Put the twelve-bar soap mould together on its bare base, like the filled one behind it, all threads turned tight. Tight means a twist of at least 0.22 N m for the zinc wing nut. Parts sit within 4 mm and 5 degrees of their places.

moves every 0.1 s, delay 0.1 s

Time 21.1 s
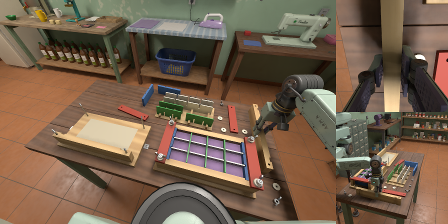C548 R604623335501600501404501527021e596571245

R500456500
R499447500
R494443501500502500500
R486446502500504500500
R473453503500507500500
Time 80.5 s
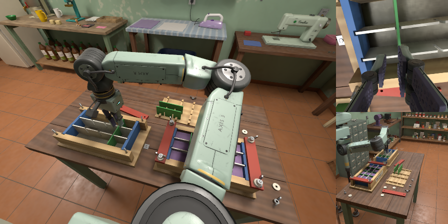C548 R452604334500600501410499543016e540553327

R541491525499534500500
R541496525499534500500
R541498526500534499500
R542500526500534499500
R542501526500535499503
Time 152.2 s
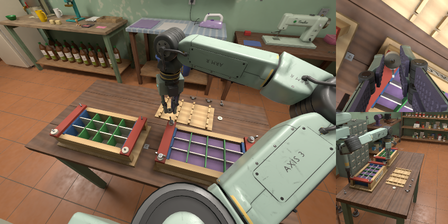C548 R500596344500600500596500527021e576543293

R443506500e465496538
R447508500e465503537
R461511500e474516531
R475513500e484516521
R488510499
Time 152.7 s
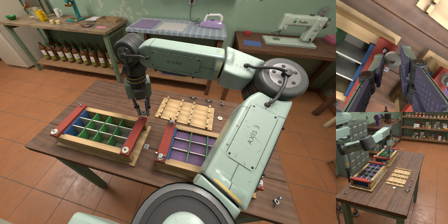C548 R474600343500600500596500527021e560546313

R496503500500500500500
R500500500
hold
hold
R500501500
R500502499
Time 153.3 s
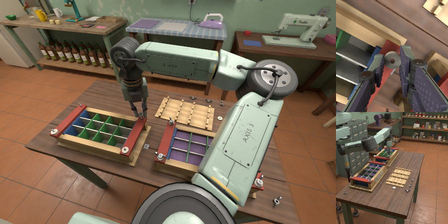C548 R472602343500600500596500527021e558548315

R500503499
R500504500
R500505500
R500506500
R500505500
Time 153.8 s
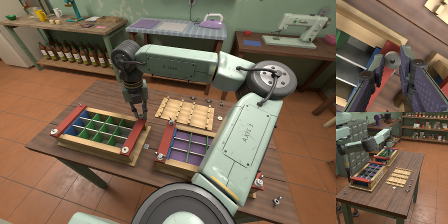C548 R472604343500600500596500527021e558548316

R500505500
R500505500
R500505500
R500505500
R500505500
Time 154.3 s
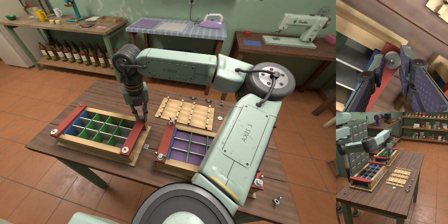C548 R472607343500600500596500527021e558549316

R500504500
hold
hold
hold
R500500500500500500515
hold
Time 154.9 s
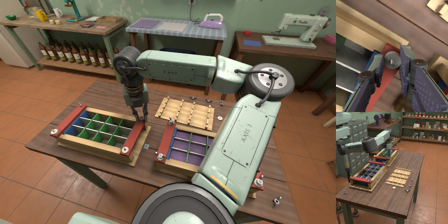C548 R472608343500600500596500527021e558550316

hold
hold
hold
hold
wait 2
R505489501500499500500
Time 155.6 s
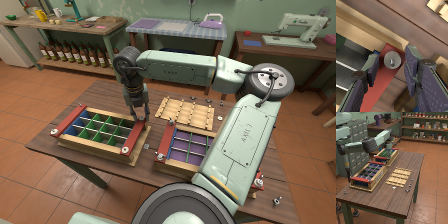C548 R472608343500600500596500527036e558550316

R513478503500498500500
R529476506500496500500
R544482509500493500500
R552490510500492500500
R554495510500492500500
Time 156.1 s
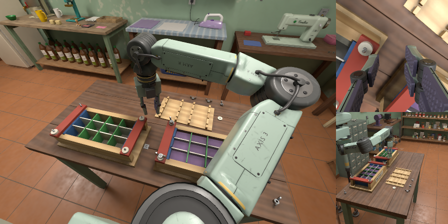C548 R486599346500600500594500534036e565549309

R554498510499492500500e528516474
R554500511500491499500e524513474
R554501511500492499500e520498469
R554500510500492499503e518496469
R554499511500492499500e516502474
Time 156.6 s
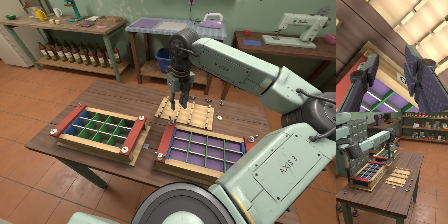C548 R515598352500600500588500548036e580554294

R555501511500491500500e514505476
R554502511500491500500e510494475
R555504511500491499500e508495478
R554507511501492499500
R553513511501492499500
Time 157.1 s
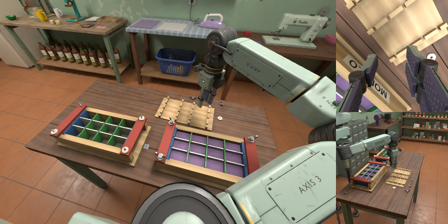C548 R544599358500600499579501561039e587553281

R550519510500492499500
R546527509500493499500
R537537507500494499500
R527543505501496499500
R515538504501498500500
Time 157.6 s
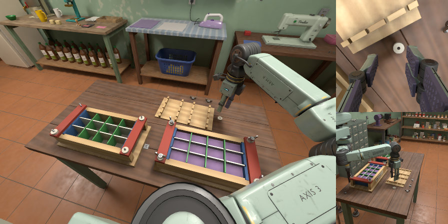C548 R567613362500600499571501570039e590562276

R506530502
R501516501
R500506500
hold
hold
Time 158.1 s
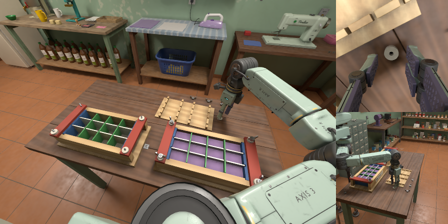C548 R570623363500600500570500571039e592568276

R499508500500499499500
R499517499
R499519500
R500515500
R500508500
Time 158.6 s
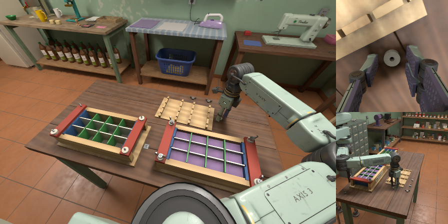C548 R569629363501600500570500572039e592571275

hold
hold
R500500500500500500474
hold
hold
hold
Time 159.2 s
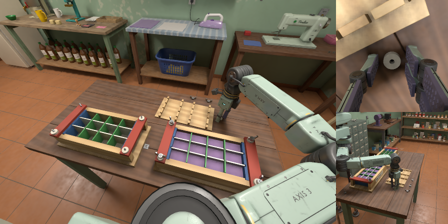C548 R569631363501600500570500572035e592572276

hold
hold
hold
hold
hold
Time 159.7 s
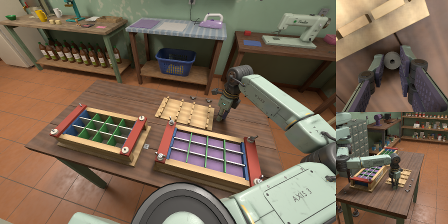C548 R569631363501600500570500572021e592572276

hold
R499487500
R497472500
R491458500
R483451500
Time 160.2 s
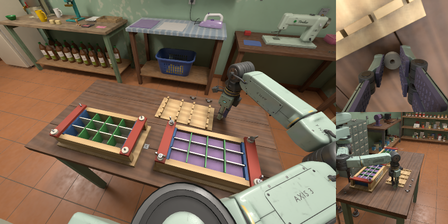C548 R569626363501600500570500572021e592569276

R472452500
R463459500
R455469500
R449476501
R446485501
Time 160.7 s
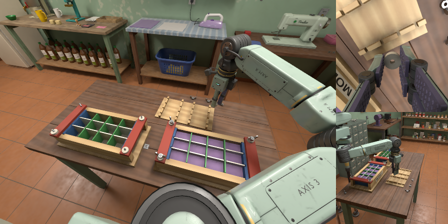C548 R553603363501600500570499572021e588556281

R444491500
R443496500e485496527
R443499500
R443500501
R443501501
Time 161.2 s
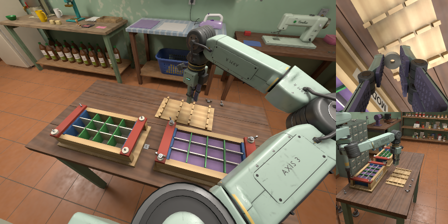C548 R524599363501600500570499572021e580552294

R444500500
R442500500
R442500500500500501500
R442500501
R444500501
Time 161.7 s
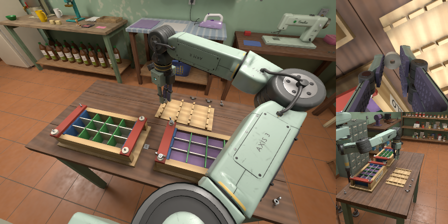C548 R493599363501600500570499572021e565548309

R445500500
R444500500
R444500500
R443500500
R443500500
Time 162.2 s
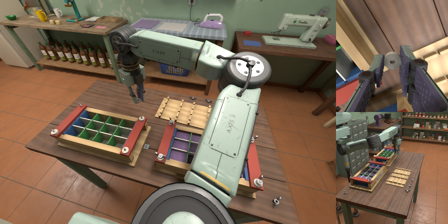C548 R464599363501600500570500572021e544546323

R444500501
R444500501
R443500500
R443501500
R443501500
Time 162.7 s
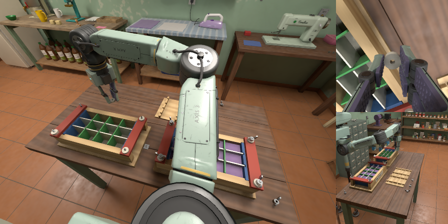C548 R434599363501600500570500572021e517546331

R443502501
R443503501
R447505501
R456506500
R470507501
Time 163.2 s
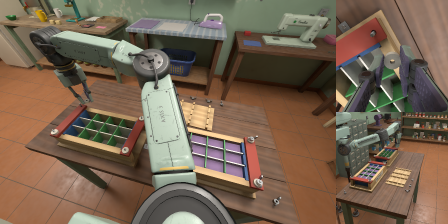C548 R404600363501600500570500572021e488549331

R486505501
R496502501
hold
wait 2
R501500501
R501502501
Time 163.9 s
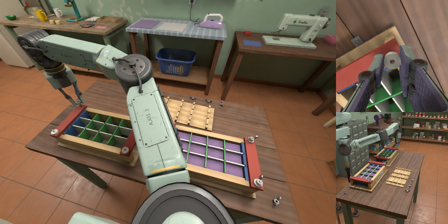C548 R396602363500600500570500572021e479551329

R500504501
R500505500
R500505500
R500505500
R500506500
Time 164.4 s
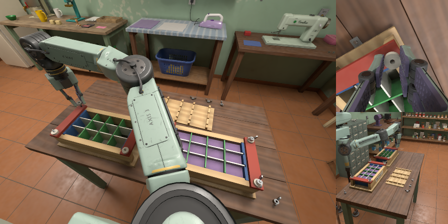C548 R396604363500600500570499572021e480552330

R500506500
R500505500
R500505500
R500505500
R500504500
